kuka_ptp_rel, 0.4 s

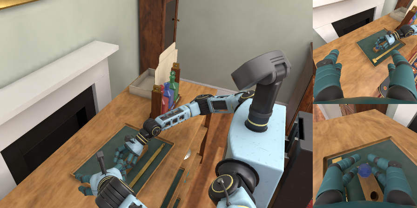R joints 56 29 -75 91 -115 31 -96, 574 64 85, 39 73 -56, 88 -47 0, 14, tips 19 -16 129, 19 14 129, -19 22 131, -19 -23 131. L joints 52 115 -41 128 136 -41 58, 468 302 335, 61 -52 -59, -64 -77 2, 112, tips 19 66 131, 19 -66 131, -19 -66 131, -19 66 131. Torso joints 689. Base. Camera 133 666 937, 33 -75 -58, -91 -42 2

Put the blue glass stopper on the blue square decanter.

R: PTP_REL {A1 2.25, A2 0.89, A3 0.99, A4 2.86, A5 0.03, A6 2.89, A7 2.63}
R: GRIP(24.7)
R: SET_thumb({thumb_x 0.0, thumb_y -8.5, thumb_z 2.4})
R: SET_index({index_x 0.0, index_y 13.1, index_z 4.5})
R: SET_middle({middle_x 0.0, middle_y 11.7, middle_z 3.9})
R: SET_ring({ring_x 0.0, ring_y -7.9, ring_z 3.3})
